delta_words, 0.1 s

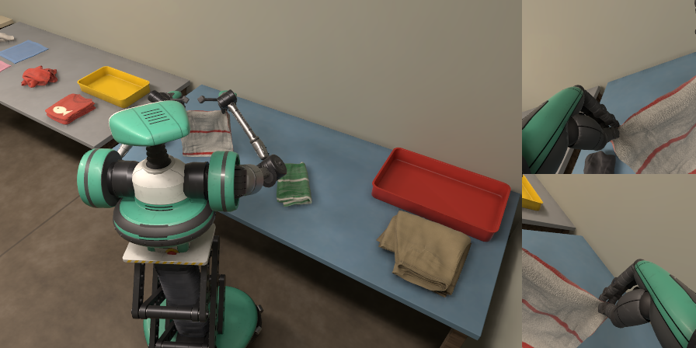R -195 1049 1540, -9 95 29, -3 -29 96, 0, tips 16 38 124, 22 52 126, 5 52 125, -13 47 122, -28 49 109. L -383 1048 1546, 12 95 28, -10 30 -95, 0, tips 16 -40 125, 22 -51 126, 3 -54 126, -12 -47 122, -28 -49 109. Base. Camera 1296, -2 68 73, 100 3 0

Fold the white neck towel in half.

R up 19 near 19 tipaway 2t505542474i497473485m500490494r500501500l500500500 L left 1 up 20 near 19 tipaway 3t506455473i496526487m502514493r500499500 B500500500
